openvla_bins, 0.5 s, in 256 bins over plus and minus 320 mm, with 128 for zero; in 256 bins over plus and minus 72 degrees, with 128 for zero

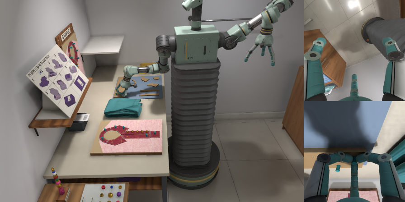R -253 -53 2020, -32 79 52, -49 33 -81, 10, tips 0 -13 132, 12 6 131, -10 6 131. L 628 -243 1393, 5 83 55, -100 5 2, 142, tips 0 82 147, 71 -41 147, -71 -41 147. Base. Camera 1073, -5 -84 -55

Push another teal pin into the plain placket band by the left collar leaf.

128 122 124 129 126 131 0 128 128 128 128 128 128 128 128 129 128 128 128 128 128 128 255 128 128 128 128 128 128 128 128 128 128 128 128
